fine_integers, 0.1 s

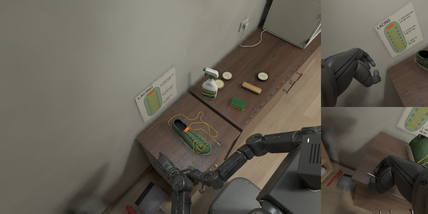R 397 198 0, 5 37 -93, 99 -12 0, 6, tips 15 26 91, 15 53 92, 6 37 62, -8 34 55, -18 32 50. L 533 240 251, 43 -21 -88, -90 0 -44, 5, tips 15 -27 91, 15 -52 92, 5 -36 62, -8 -34 55, -18 -33 50. Base. Camera 256 398 1295, 41 -29 -86, -71 -70 -10
39737,19805,-30,-21362,-19001,-4164,589,1468,2644,9069,1470,5299,9197,559,3688,6195,-835,3400,5549,-1776,3226,4989,53324,23969,25143,-19913,20909,-6903,483,1460,-2676,9077,1500,-5199,9195,498,-3640,6213,-791,-3375,5529,-1779,-3258,4978,0,0,0

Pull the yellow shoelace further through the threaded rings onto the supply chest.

39791,19827,-324,-21344,-19013,-4171,613,1465,2648,9075,1463,5306,9201,557,3689,6205,-845,3395,5483,-1718,3235,4935,53301,23969,25135,-19915,20916,-6931,508,1466,-2672,9076,1483,-5234,9192,482,-3671,6178,-792,-3377,5534,-1790,-3295,4906,-17,-14,0
